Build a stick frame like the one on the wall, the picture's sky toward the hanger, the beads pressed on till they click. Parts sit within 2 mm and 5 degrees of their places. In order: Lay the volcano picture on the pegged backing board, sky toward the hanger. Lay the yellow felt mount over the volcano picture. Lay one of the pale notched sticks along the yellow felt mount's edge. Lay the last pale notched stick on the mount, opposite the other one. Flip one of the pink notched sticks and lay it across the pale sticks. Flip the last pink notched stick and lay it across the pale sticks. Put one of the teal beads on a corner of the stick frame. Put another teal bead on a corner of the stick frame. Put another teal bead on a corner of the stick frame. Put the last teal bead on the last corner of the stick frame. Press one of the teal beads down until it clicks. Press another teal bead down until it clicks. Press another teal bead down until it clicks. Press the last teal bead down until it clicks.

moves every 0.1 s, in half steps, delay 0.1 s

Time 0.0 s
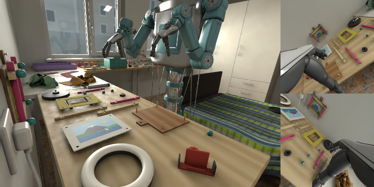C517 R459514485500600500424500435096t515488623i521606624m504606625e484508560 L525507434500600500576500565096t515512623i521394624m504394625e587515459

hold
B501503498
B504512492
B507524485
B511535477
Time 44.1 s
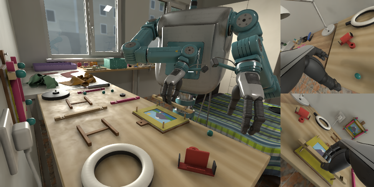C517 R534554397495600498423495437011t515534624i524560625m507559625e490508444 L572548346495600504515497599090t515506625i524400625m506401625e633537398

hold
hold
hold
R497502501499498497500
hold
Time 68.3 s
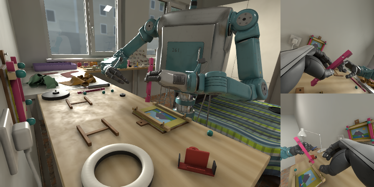C517 R479538417575547454468465412026t515526624i524567625m507567626e464514529 L511530389443532575582530549010t515466624i524441625m506441625e619539398

R436516582501476557500 L495522518451540499500
R437516584504472556500 L495520518451540499500
R436518586505470555500e480438530 L497520519451540499500
R435520588506470553500 L497520519451540499500
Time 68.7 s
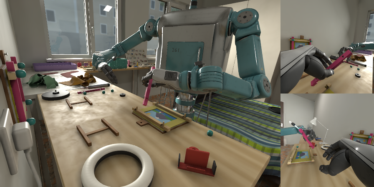C517 R465543435557576468502460408026t515526624i524567625m507567626e460502537 L511536393465560572591540511010t515466624i524441625m506441625e612534389

R432518589508468552500 L496520520451540499500
R431520590511466551500 L496520520451540499500
R430522592513464548500 L498520521453540500500
R432522593512464545500 L498522524453540500500
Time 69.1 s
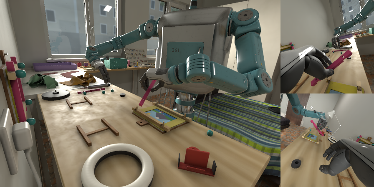C517 R451547452534592482532470410026t515526624i524567625m507567626e458493540 L511541396482580557589538475010t515466624i524441625m506441625e606529383

R434522590512466541500 L498524526451538499500
R439522585512468536500 L498524526451538499500
R446524571512472529500 L498526524454538498500
R459524555511478522500 L500526525457536500500
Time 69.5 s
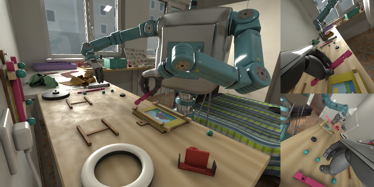C517 R435553473507600496561493421026t515526624i524567625m507567626e456483543 L511547401496597524575519437010t515466624i524441625m506441625e597523379

R475526534507486513500e499498497 L501526523462532500500
R489524517503494506500e501506498 L501526519469524499500
R497516505503498504500 L500528513480516499500
L498526508491510500500
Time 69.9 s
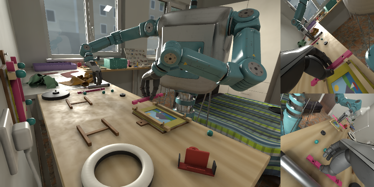C517 R432558478501600500566499425026t515526624i524567625m507567626e456484542 L511553404499600502562502422010t515466624i524441625m506441625e593521379

L499514502
L502506501498500499500
hold
L500500500
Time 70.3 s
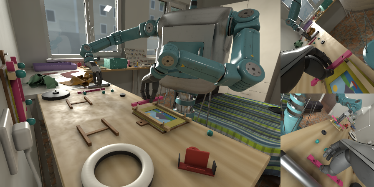C517 R432558478501600500566500425026t515526624i524567625m507567626e456484542 L511555404499600500561501420010t515466624i524441625m506441625e593522380

hold
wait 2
L500504500
L500510500
L497514501499500502500
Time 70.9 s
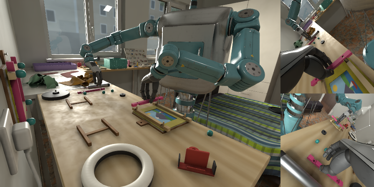C517 R432558478501600500566500425026t515526624i524567625m507567626e456484542 L511556404499600500561501421010t515466624i524441625m506441625e593522380

L497512501
L500510500
L500512500
L500512500
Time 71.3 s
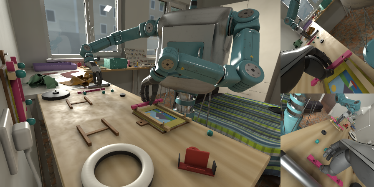C517 R432558478501600500566500425026t515526624i524567625m507567626e456484542 L511559404499600500561501421010t515466624i524441625m506441625e593523381

L500512500
L500512500
L500512500
L500512500
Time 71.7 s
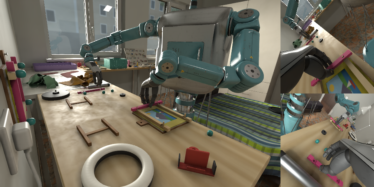C517 R432558478501600500566500425026t515526624i524567625m507567626e456484542 L511561404499600500561501421010t515466624i524441625m506441625e593523381

L500510500
hold
hold
Li499504499
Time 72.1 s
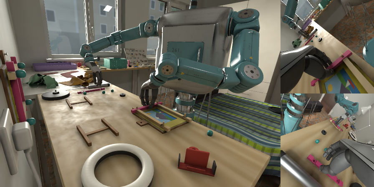C517 R432558478501600500566500425026t515526624i524567625m507567626e456484542 L511563404499600500561501421010t515466624i524441625m506441625e594524382

R498510499 L500502500t500496499i500502499m500502499
R496520500497500501500 Lt500501500i500500499m500499500
R497530501 Li500499500
R497532501499502502500t500503500i499497500m500496500 Lt500502500i500498500m500498500
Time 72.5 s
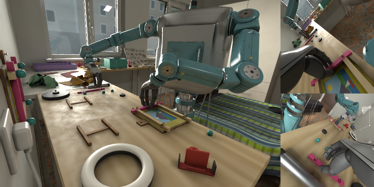C517 R431561478500600499566499425026t515526624i524567625m507567626e457488542 L511563404499600500561501421013t515468624i524440625m506440625e594524382

R498528499t500508500i499492500m500494500 L500498500t500502500i500498500m500498500
R499520497t500510500i500495500m500494500 L500494500t500503500i500497500m500497500
R500510500t500504500i500495500m500494500 L500478500502498501500t500504500i500495500m500495500
Rt500504500i500496500m500495500 L502462496504496502500t500502500i500497500m500497500
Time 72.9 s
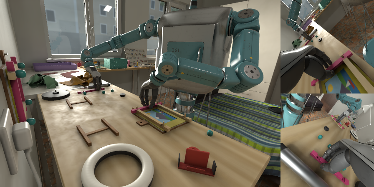C517 R431566478500600499566500425013t515534624i524561625m507561626e458491541 L511562404499600500561501421018t515470624i524438625m506437625e594524381

Rt500502499i500498499m500498499 L507442488518488505500t500504500i500495500m500496500
Rt501507498i499498499m500498498 L511432479534480509500m500497500
Rt501508497i499498499 L514440474546474511500
Rt501508497i499496499m499496498 L517452473550470513500
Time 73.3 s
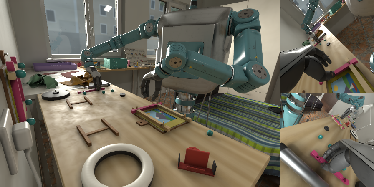C517 R431566478500600499566500425011t515534624i523560625m507560625e458491541 L512548401491598520570520431027t515474624i524432625m506432625e600524379

Rt501507498 L517462473552468514500
L516466474552468514500
R500490500 L516468474552468514500
R500478500 L518470475552468512500
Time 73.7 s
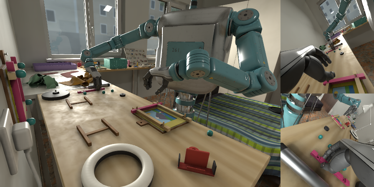C517 R431566478500600499566500425010t515534624i523560625m506559625e458491541 L515541398476585547578545458027t515474624i524432625m506432625e608528382

R500464500 L517470477552468514500
R500458500 L516472479552468514500
R500464500 L516472479552468514500
R500474500 L516472479552468514500
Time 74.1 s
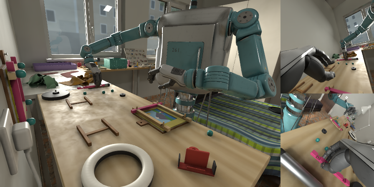C517 R431558478500600499566500425010t515534624i523560625m506559625e457484542 L518532393453556568578563502028t515474624i524432625m506432625e619536392

R500486500 L517470482552468514500
L516470483552468514500
L516470483550468513500
L516470483547470514500
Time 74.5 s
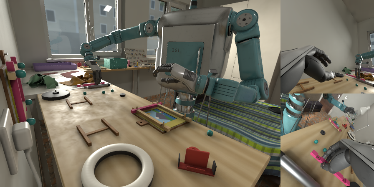C517 R431556478500600499566500425010t515534624i523560625m506559625e456482543 L521525389432524570566561543028t515474624i524432625m506432625e625541406

L513474484539476512500
L511478488532480508500
L506484492524486506500
L505488496515490506500
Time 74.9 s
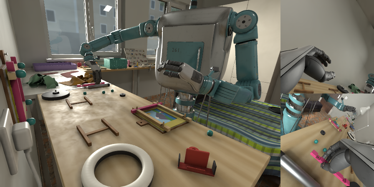C517 R431556478500600499566500425010t515534624i523560625m506559625e456482543 L523519386421503562554552566028t515474624i524432625m506432625e628544416

L501494498507496504500
L500498500
Rt500507498 L500500500
hold
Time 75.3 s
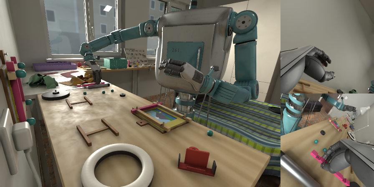C517 R431556478500600499566500425010t515534624i523560625m506559625e456482543 L523518386420499560552551569028t515474624i524432625m506432625e627544417

R501498498501500498500
R508486493500502496500
R519470481498504490500
R542458459494508477500
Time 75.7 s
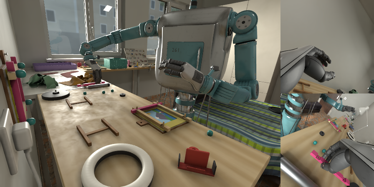C517 R433553476503600499565497424010t515534624i523559625m506559625e456481543 L523518386420500560552551569028t515474624i524432625m506432625e627544417

R562454435491514466500
R575456422490518459500
R582456419490520454500e502540488
R584458418488520450500e503542486
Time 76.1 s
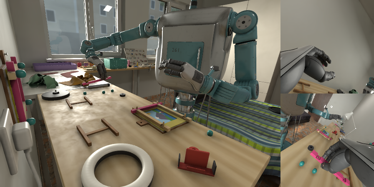C517 R449543460530595491551476418010t515534624i523559625m506559625e456488541 L523518386420500560552551569028t515474624i524432625m506432625e627544417

R583458417488520450500e506544485
R583458417488520450500
R584460418489522449500
R584462418487522448500
